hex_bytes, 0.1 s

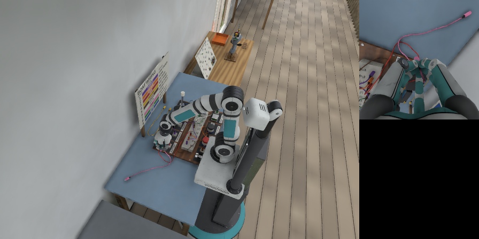R -72 1216 815, -16 99 -2, -66 -9 75, 4, tips 0 -10 146, 9 -3 146, 6 9 147, -5 7 145, -9 -2 146. Base. Camera 2196, 3 76 65, 100 -4 0

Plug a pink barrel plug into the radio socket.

6C68887EA7DB7F8776FA28007FF81582E7F181F82182B81A7E18258197D07F0818800800800
